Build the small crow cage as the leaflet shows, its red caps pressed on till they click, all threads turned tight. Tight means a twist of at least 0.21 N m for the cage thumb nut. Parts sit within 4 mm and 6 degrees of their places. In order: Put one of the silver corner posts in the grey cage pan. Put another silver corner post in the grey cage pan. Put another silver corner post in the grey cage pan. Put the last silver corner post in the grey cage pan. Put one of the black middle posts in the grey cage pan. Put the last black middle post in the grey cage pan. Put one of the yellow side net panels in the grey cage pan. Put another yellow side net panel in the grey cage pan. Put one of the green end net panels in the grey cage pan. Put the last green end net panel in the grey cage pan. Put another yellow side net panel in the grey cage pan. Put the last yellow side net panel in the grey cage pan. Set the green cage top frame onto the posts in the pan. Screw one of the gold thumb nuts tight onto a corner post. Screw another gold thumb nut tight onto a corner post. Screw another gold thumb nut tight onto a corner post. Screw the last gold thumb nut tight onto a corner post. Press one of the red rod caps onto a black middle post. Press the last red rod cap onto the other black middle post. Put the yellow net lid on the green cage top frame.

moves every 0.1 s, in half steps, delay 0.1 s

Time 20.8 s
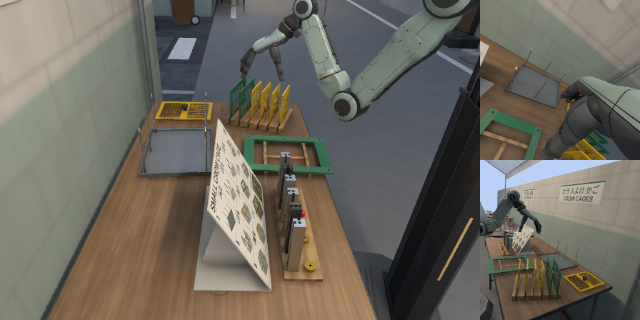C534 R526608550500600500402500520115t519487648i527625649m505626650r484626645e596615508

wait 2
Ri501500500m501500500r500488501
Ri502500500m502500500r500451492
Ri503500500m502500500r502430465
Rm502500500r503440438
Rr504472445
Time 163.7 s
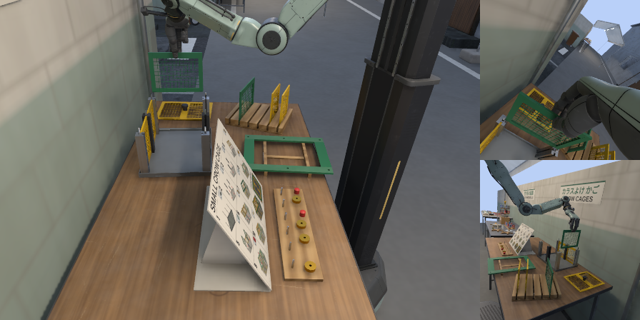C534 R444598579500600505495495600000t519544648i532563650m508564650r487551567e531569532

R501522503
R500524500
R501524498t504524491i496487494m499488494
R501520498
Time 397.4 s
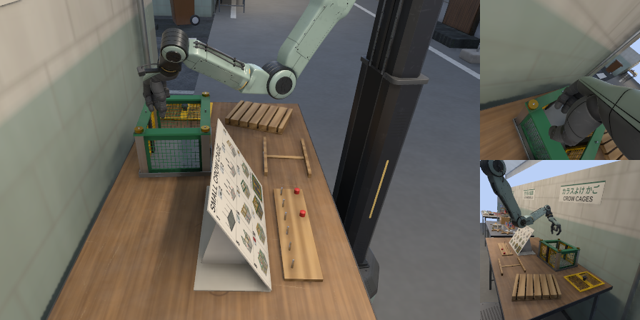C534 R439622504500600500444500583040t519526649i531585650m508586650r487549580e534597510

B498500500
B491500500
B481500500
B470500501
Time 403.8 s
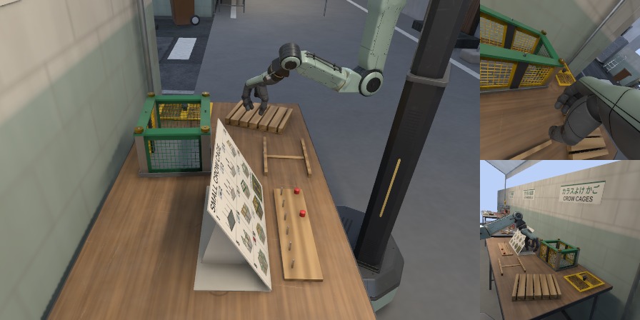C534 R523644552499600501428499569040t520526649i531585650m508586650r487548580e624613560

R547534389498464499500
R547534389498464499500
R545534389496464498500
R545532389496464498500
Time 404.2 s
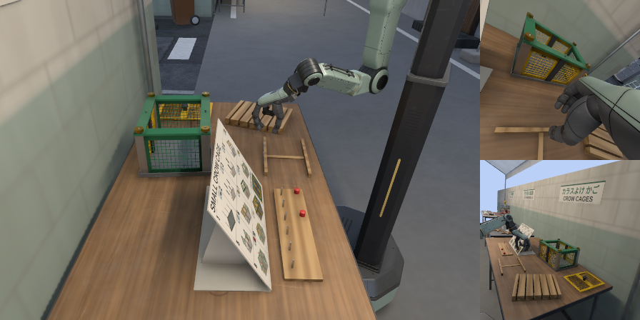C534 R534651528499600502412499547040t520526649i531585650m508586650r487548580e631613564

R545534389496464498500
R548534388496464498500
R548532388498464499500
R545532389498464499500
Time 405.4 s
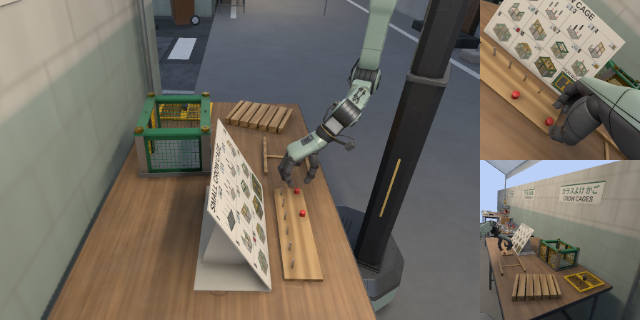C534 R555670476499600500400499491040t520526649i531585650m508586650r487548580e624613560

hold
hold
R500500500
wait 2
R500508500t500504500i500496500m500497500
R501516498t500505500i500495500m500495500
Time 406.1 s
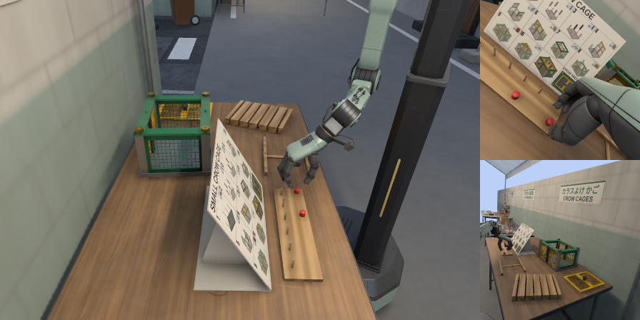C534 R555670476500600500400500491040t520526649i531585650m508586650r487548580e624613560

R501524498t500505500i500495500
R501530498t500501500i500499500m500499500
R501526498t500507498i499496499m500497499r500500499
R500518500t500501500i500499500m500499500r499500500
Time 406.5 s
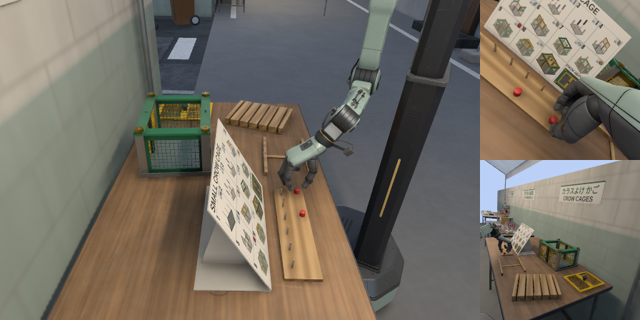C534 R555675476500600500400500491031t520531649i531580650m508582650r487548580e624613560

R500508500t500503500i500498500r500500499
Rt501510498i500495499m500495499r500500497
R500500500t500499500i500501500m500499500r501500500
Rr500500501
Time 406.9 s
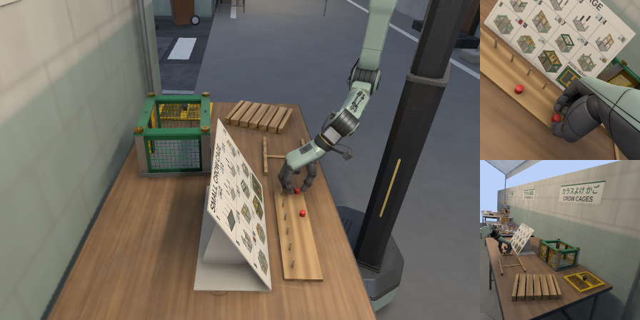C534 R555677476500600500400500491023t520536648i531577650m508580649r487549578e624613560

hold
Rt500499501i500499501m500499501
Rt500503500i500496500m500496500
Rt500504500i500495500
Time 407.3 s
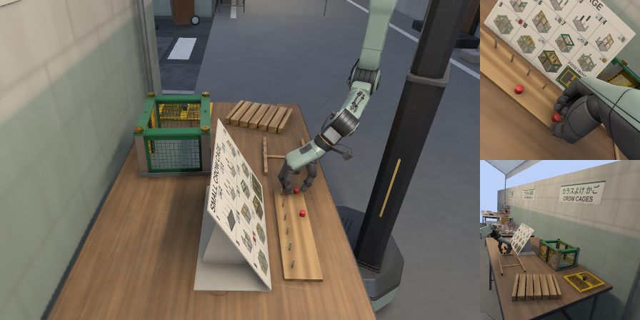C534 R555677476500600500400500491027t520533648i531579650m508579650r487549579e624613560

Rt500504500i500494500m500495500
Rt500503500i500495500m500496500
Rt500503500i500494500m500496500
Rt500504500i500494500m500495500
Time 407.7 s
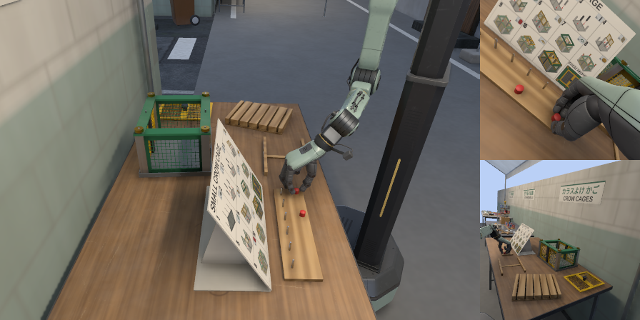C534 R555677476500600500400500491016t520538648i531572650m508573650r487549579e624613560

Ri500494500m500495500
Rt500499500i500500499m500495500
Rm500495500
Rt500503499i499496499m500500499
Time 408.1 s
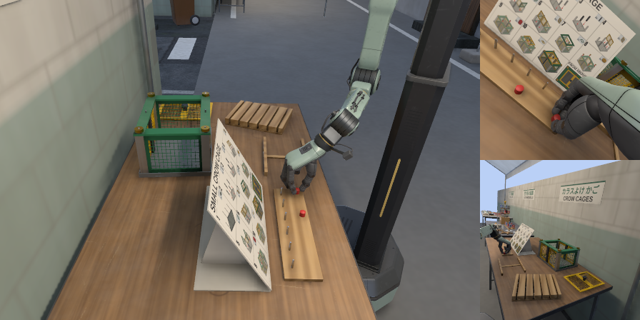C534 R555677476500600500400500491011t519538649i531569651m508568650r487549579e624613560

Rt501511498i499492499m500498499r500500499
Rt501514496i499491498m500498498r500500496
Rt502515496m500495498
R500500500t502515496i498491497r500500496
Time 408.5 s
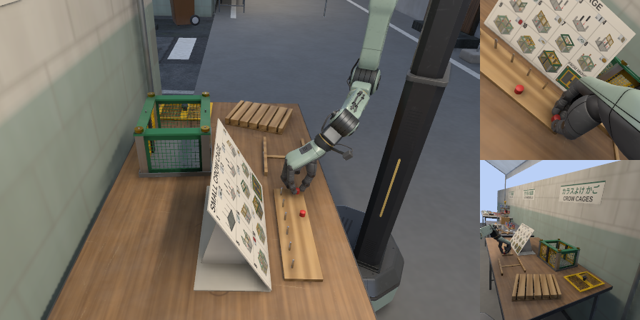C534 R555677476500600500400500491009t519540649i531567651m508567650r487549578e624613560

R500490500t502514496r500500497
R499476502m499494497r500500497
R495456506r500501497
R485442513500502500500
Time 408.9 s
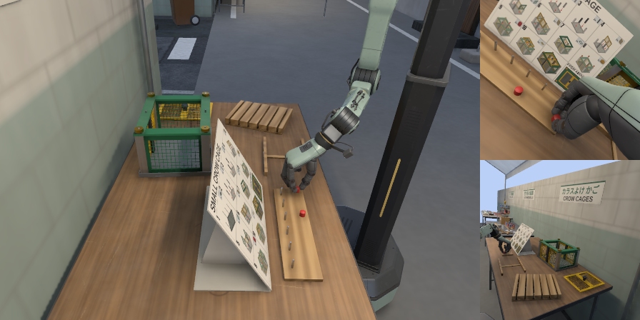C534 R555675476500600500400500491008t519540648i532567651m508567650r487549573e624613560

R464438529501508498500t503515495i498490496r500501497
R442442545501514498500t503517495i497489496m500494497r500501497
R427448560500518500500t504519494i497488496m500493497r500501497
R415454570502522501500r500501498
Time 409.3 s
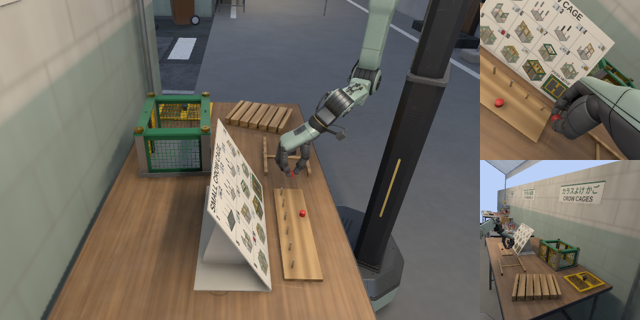C534 R548662482500600500400500496007t519541648i532567651m508567649r487550570e624613560

R411456574502522501500i497488495r500501499
R408456575502522501500i497487495
R408456575502522501500
R408456575502522501500
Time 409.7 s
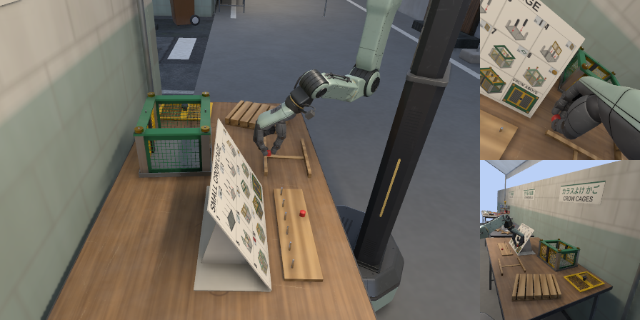C534 R529652498501600499401501512007t519541648i531567651m508567649r486551568e620613556

R408456575501522503500
R408456575501524503500
R408456575502524501500
R408456575502522501500
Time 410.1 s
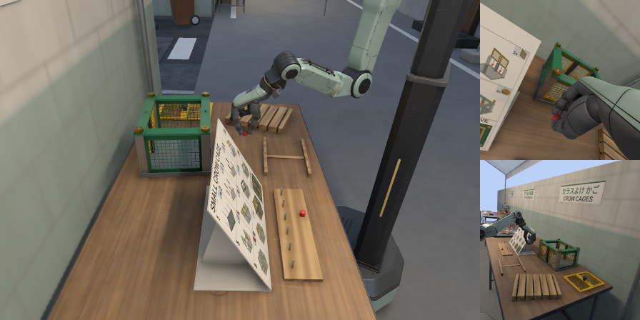C534 R508642515501600499404501529007t519541648i532567651m508567649r486551568e609612551

R408456575502522501500
R409456574502522501500
R412460571502522501500
R422468564502520501500
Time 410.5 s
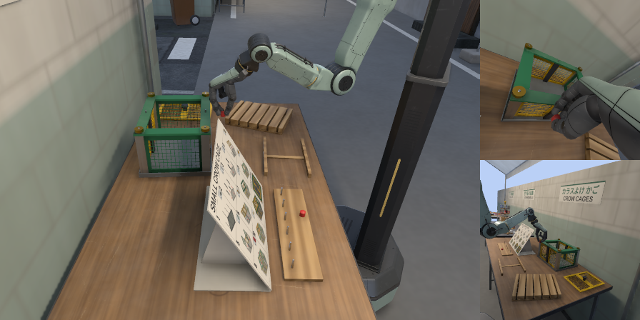C534 R488632531501600499410502545007t519541648i532567651m508567649r486551568e592608549

R442480547502514501500
R461494530502510501500
R481504515
R494506504501502503500
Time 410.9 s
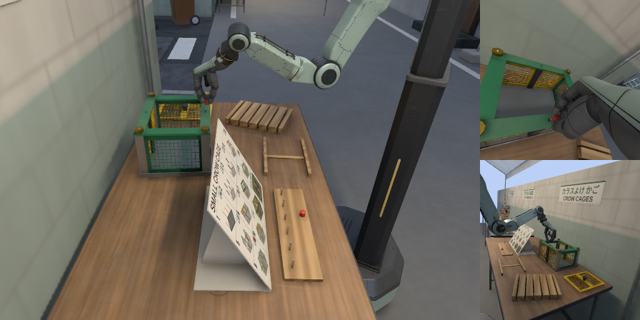C534 R475628543502600499416502555007t519541648i532567651m508567649r486551568e579603549

R500506500
hold
hold
hold
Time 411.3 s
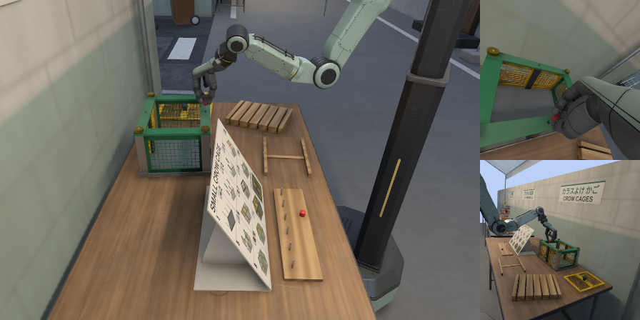C534 R474629543500600499417501555007t519541648i532567651m508567649r486551568e580603549

Rt505519494i496486494m499494497
hold
hold
R498502499
R497508496
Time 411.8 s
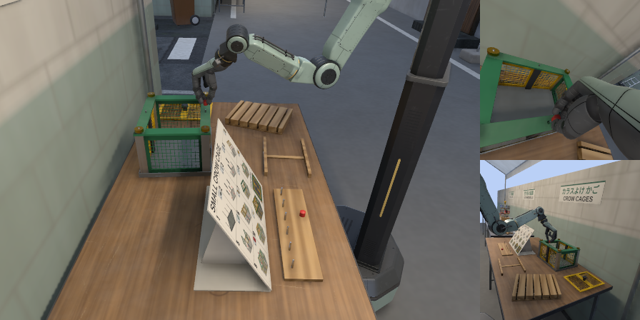C534 R474629543500600499417501555007t520541649i530567651m508566649r486551568e580603549

R499512497
R500514500
R500514500
R500514500
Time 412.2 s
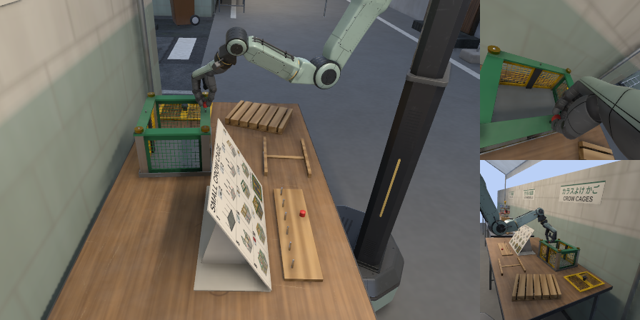C534 R474631543500600499417501555007t520541649i530567651m508566649r486551568e580603549

R500516500
R500516500t504519494m500495498
hold
R502502501
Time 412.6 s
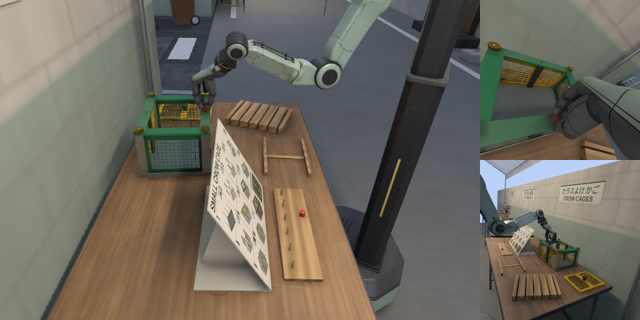C534 R474635543500600499417501555007t520541649i530567651m508566649r486551568e581603549

hold
hold
R500504500t504522492i497484493m500494497
R500508500t505531487i496479491m499489495
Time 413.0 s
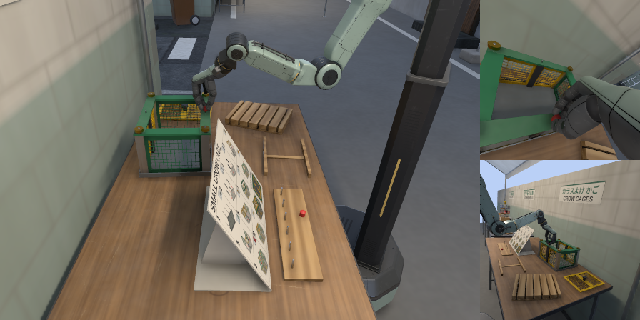C534 R474635543500600499417501555007t520541649i530567651m508566649r486551568e581604549

R500512500t505533487
R500514500i496479491
R500518500t506532487
R500524500
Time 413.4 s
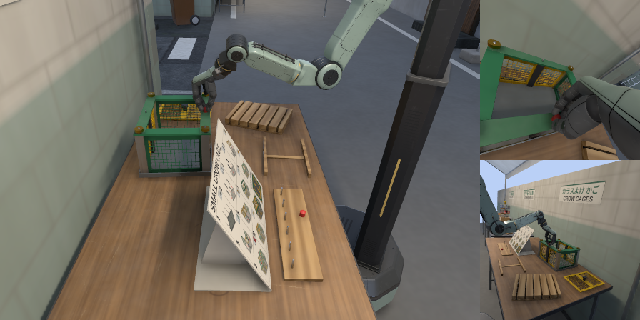C534 R474636543500600499417500555006t518541648i532566650m507566649r486551568e582604549

R500530500
R498534499t505532486i494486494m500487493
R497536501
hold
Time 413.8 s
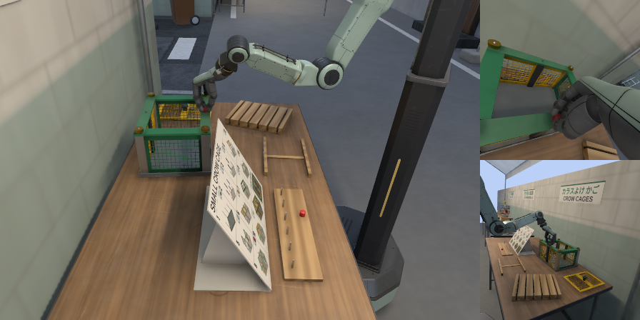C534 R474637543499600499417500555003t518542648i534563649m508566649r486551568e582604549

hold
R496520498
R496508498
R496500498
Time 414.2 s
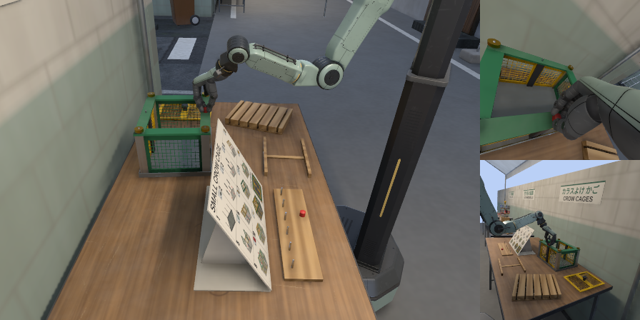C534 R474637543500600499417500555004t518542648i533565650m509566649r486551568e582604549

R496494498
R498494499
hold
hold
R496494500t502516495i496492497m499492497
